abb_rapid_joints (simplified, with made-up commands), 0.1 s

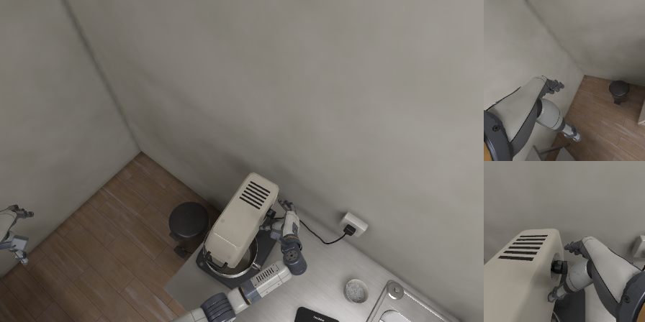R joints 21 58 60 40 59 -72 -10, 379 -673 1203, 63 39 -67, 59 -80 9, 96, tips 15 -12 123, 21 104 125, 4 106 125, -12 107 122, -28 102 104. L joints 144 17 -91 89 106 -94 73, 384 -13 1500, 0 0 -100, -100 0 0, 96, tips 15 12 123, 21 -106 124, 4 -106 125, -13 -107 122, -28 -104 102. Torso joints 805. Camera 29 -462 2289, 47 -13 -87, -26 -97 1
T_ROB_R: MoveAbsJ [21.2,57.7,60.4,39.9,59.4,-71.8,-10.1], v10, fine, tool0;
T_ROB_R: g_MoveTo 96.0;
T_ROB_R: Set_thumb [15.0,-12.3,123.0];
T_ROB_R: Set_index [21.2,103.8,124.9];
T_ROB_R: Set_middle [3.9,106.1,125.1];
T_ROB_R: Set_ring [-12.4,106.7,121.5];
T_ROB_R: Set_little [-27.5,101.5,103.8];
T_ROB_L: MoveAbsJ [143.7,16.7,-91.1,88.8,105.9,-94.0,72.6], v10, fine, tool0;
T_ROB_L: g_MoveTo 96.0;
T_ROB_L: Set_thumb [15.0,11.9,123.1];
T_ROB_L: Set_index [21.1,-105.6,124.2];
T_ROB_L: Set_middle [4.0,-106.2,125.3];
T_ROB_L: Set_ring [-12.6,-106.9,121.5];
T_ROB_L: Set_little [-28.2,-104.3,102.2];
Set_torso [805.2];

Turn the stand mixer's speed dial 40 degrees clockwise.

T_ROB_R: MoveAbsJ [21.2,57.9,60.5,39.6,59.5,-71.9,-10.3], v20, fine, tool0;
T_ROB_R: Set_thumb [15.0,-12.1,123.6];
T_ROB_R: Set_index [21.3,105.3,124.3];
T_ROB_R: Set_middle [4.0,106.3,125.0];
T_ROB_R: Set_ring [-12.4,106.9,121.5];
T_ROB_R: Set_little [-28.3,103.8,102.5];
